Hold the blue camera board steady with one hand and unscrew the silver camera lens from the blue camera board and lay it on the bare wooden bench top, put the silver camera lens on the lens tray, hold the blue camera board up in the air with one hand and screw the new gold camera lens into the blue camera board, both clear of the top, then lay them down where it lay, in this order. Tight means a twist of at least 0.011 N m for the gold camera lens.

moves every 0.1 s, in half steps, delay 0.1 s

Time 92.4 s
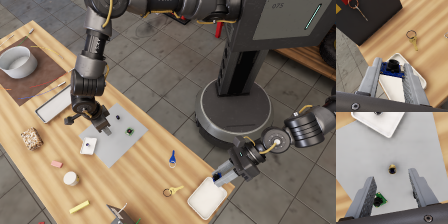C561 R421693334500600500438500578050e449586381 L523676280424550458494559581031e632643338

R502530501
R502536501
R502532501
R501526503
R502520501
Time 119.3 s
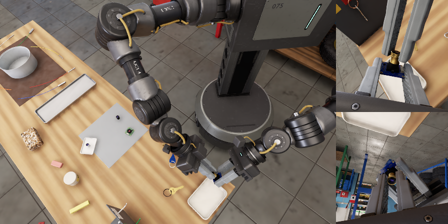C561 R522672284565564459535522591013e454597365 L523676280424550458494559581031e632643338

R500498500574574450500
R500498500574574450500e500500500
R500500500576574450500
R500498500565564456510
R500498500515516488507
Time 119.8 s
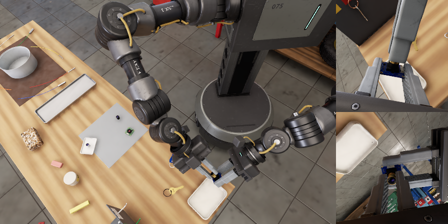C561 R522672284565564459576448539013e455596365 L523676280424550458494559581031e632643338

R500500500459460526500
R502500501431430546500
R502498501426426550500
R500500500425426549500
R500500500425426549500
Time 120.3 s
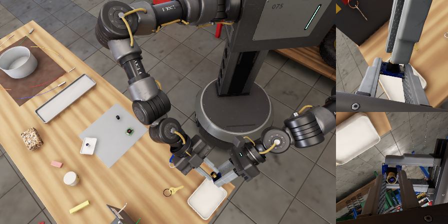C561 R522672284565564460567475570020e456594364 L523676280424550458494559581031e632643338

R500500500425426549500
R502500501425426549500
R502500501426426550500
R499500502426428550500
R500500500425428549500
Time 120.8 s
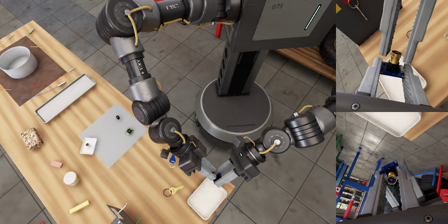C561 R522672284566564460504550586020e460589362 L523676280424550458494559581031e632643338

R500500500425426549500e523476487
R500500500425426549500
R502498501424426550500
R500500500424426550500e514488493
R500498500425426549500e508494496
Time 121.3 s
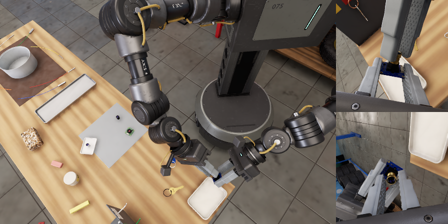C561 R522672284565564459437576517020e465584359 L523676280424550458494559581031e632643338

R500500500426426550500e497502501
R500500500426426550500
R502500501425426549500e500500500
R502500501424424550500e500500500
R500500500425426549500e496504502
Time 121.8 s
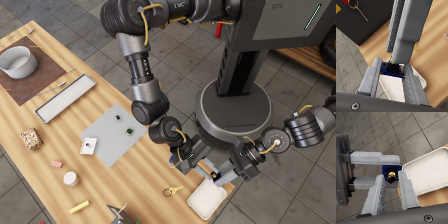C561 R522672284565564459432525431020e466583358 L523676280424550458494559581031e632643338

R500500500426426550500e503498499
R500500500426426550500e500500500
R502498501425426549500e496502502
R500500500425426549500e500500500
R500500500430430545500
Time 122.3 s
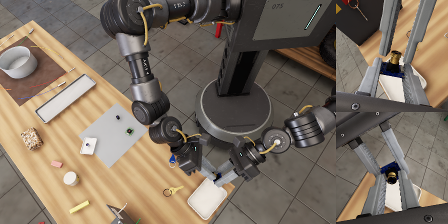C561 R522672284565564459495450414020e466583358 L523676280424550458494559581031e632643338

R500498500456454531500
R502498501482482512500
hold
hold
hold
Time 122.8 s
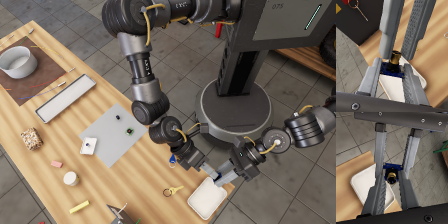C561 R522672284565564459534427440020e468582357 L523676280424550458494559581031e632643338

R500500500500500500489
hold
hold
hold
R500500500517516489500
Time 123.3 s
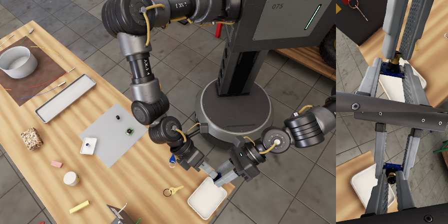C561 R522672284565564459534427440013e468582357 L523676280424550458494559581031e632643338

R500500500545544472500
R500500500566566458500
R500500500574574450500
R500500500574574450500
R500500500575574451500
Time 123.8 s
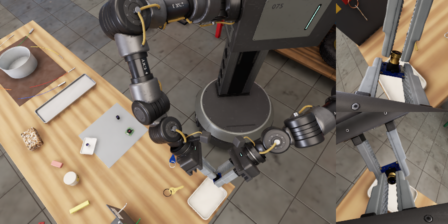C561 R522672284565564459487456411013e464585359 L523677280424550458494559581031e632643338

R502500501575574451500
R502500501576576450500
R502500501576576450500
R500500500575574451500
R500500500572572452500
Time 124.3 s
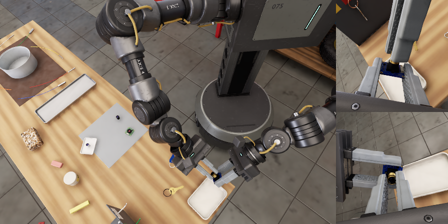C561 R522672284565564459429534438013e459590362 L523677280424550458494559581031e632643338

R502500501574574450500
R502500501575574451500
R502500501575574451500
R502500501575574451500
R502500501574574450500e496506502
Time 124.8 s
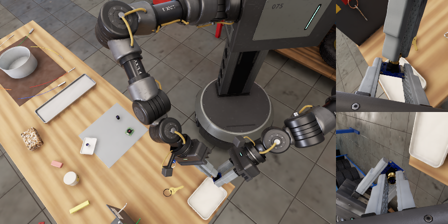C561 R522672284565564459442577527013e455595364 L523676280424550458494559581031e632643338

R500500500576574450500e500498500
R502500501575574451500e504494498
R502500501575574451500
R502498501575574451500e500500500
R500498500574572450500
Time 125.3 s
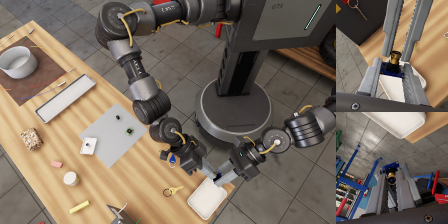C561 R522672284565564459513544589013e455596365 L524676280424550458494559581031e632643338

R500500500574574450500e500498500
R502500501574574450500
R502498501575574451500e504496498
R502500501576574450500
R500498500576574450500e497506501
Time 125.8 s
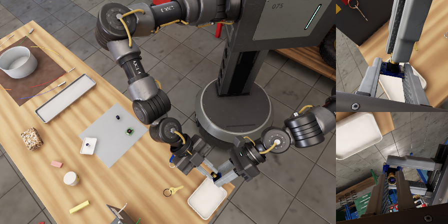C561 R522672284565564459568475569013e454597365 L523676280424550458494559581031e632643338

R500500500543542471510
R500500500485486509507
R500500500441442538500
R502498501425426549500
R500498500424426550500
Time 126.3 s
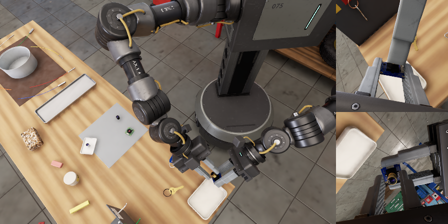C561 R522672284565564459575453547022e455596364 L523676280424550458494559581031e632643338

R500500500426426550500
R500498500426426550500
R502500501425426549500
R502500501425426549500
R500500500425426549500
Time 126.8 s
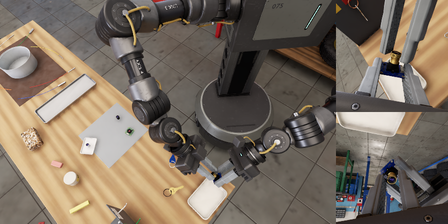C561 R522672284565564459528530591020e458591363 L523676280424550458494559581031e632643338

R500498500425426549500
R500498500425426549500
R503498499424426550500
R502500501424426550500
R502500501426426550500
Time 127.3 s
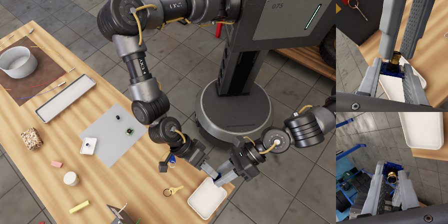C561 R522672284566564459459575552020e463586360 L523676280424550458494559581031e632643338

R500500500425426549500e515488491
R501500498425426549500e509496494
R500500500425426549500e500502500
R500500500425426549500
R500498500425426549500e500500500
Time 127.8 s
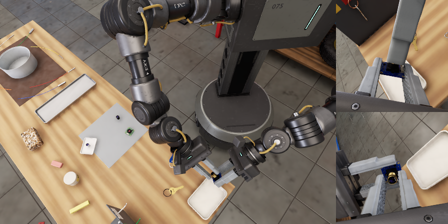C561 R522672284565564459425547453020e466583358 L523676280424550458494559581031e632643338

R500498500426426550500e496502502
R500500500424426550500e496502502
R500500500424426550500e496502502
R502500501426426550500
R502500501426426550500e500500500
